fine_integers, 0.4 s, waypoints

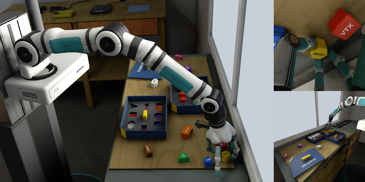R 823 54 837, 25 6 -97, 94 23 26, 32, tips 0 -25 147, 112 -37 130, 14 19 147, -14 19 148, -112 -37 130. Base. Camera 927 -915 1708, -37 78 -52, 92 38 -8
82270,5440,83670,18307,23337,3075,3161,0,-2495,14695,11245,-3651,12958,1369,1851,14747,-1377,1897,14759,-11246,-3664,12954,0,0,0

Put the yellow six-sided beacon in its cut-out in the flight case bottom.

82259,5440,83622,18156,23383,3141,1401,0,-1233,14003,10491,-3410,13609,606,898,14098,-711,960,14106,-10492,-3424,13604,-15,43,0
